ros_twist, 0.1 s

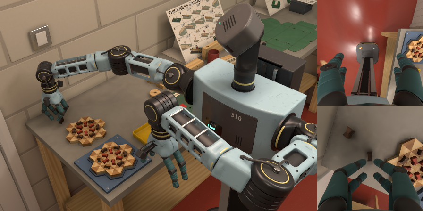R 333 -716 57, 0 0 -100, -52 85 0, 15, tips 19 -15 131, 19 16 131, -19 16 131, -19 -15 131. L 345 -51 245, 0 0 -100, 0 -100 0, 112, tips 19 66 131, 19 -66 131, -19 -66 131, -19 66 131. Base. Camera 817 440 1001, -54 -57 -61, -71 70 -3

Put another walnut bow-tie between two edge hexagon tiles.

right_twist: {linear: {x: 0.000, y: 0.000, z: -0.004}, angular: {x: 0.00, y: 0.00, z: 0.00}}
right_gripper: {position: 0.015}
right_thumb: {thumb_x: 0.000, thumb_y: 0.000, thumb_z: 0.000}
right_index: {index_x: 0.000, index_y: 0.000, index_z: 0.000}
right_middle: {middle_x: 0.000, middle_y: 0.000, middle_z: 0.000}
right_ring: {ring_x: 0.000, ring_y: 0.000, ring_z: 0.000}
left_twist: {linear: {x: 0.000, y: 0.000, z: 0.000}, angular: {x: 0.00, y: 0.00, z: 0.00}}
left_gripper: {position: 0.112}
left_thumb: {thumb_x: 0.000, thumb_y: 0.000, thumb_z: 0.000}
left_index: {index_x: 0.000, index_y: 0.000, index_z: 0.000}
left_middle: {middle_x: 0.000, middle_y: 0.000, middle_z: 0.000}
left_ring: {ring_x: 0.000, ring_y: 0.000, ring_z: 0.000}
cmd_vel: {linear: {x: 0.000, y: 0.000}, angular: {z: 0.00}}
